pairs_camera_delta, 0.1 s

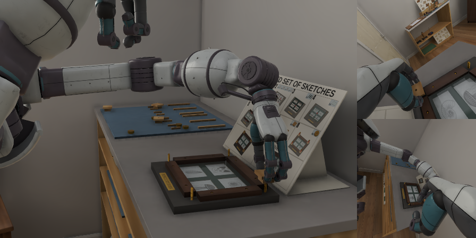R -96 -121 672, -1 97 24, 38 -22 90, 16, tips 24 32 133, 26 84 135, 8 55 93. L 215 126 951, 0 97 24, -24 -23 94, 39, tips 20 -28 153, 31 -88 154, 5 -89 154. Base. Camera 427, 0 -97 -24

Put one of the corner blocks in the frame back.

R: position x=+0 y=+0 z=+0 grip=+1 thumb thumb_x=+0 thumb_y=+0 thumb_z=+0 middle middle_x=+0 middle_y=+0 middle_z=+0 | L: position x=+0 y=+5 z=+1 grip=-15 thumb thumb_x=+1 thumb_y=-11 thumb_z=-2 index index_x=+0 index_y=+8 index_z=-2 middle middle_x=+0 middle_y=+4 middle_z=-1 | base forward=+0 left=+0 turn_left=+0.0
